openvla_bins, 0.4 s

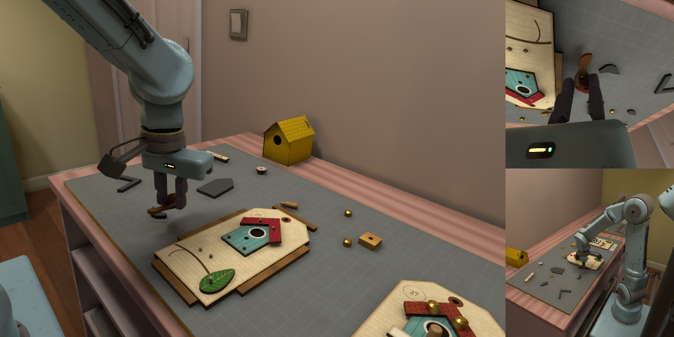R -144 47 521, -8 91 40, -94 -19 27, 23. Base. Camera 332, 7 -91 -40

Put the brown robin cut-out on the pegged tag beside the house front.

138 131 120 123 187 152 0 128 128 128
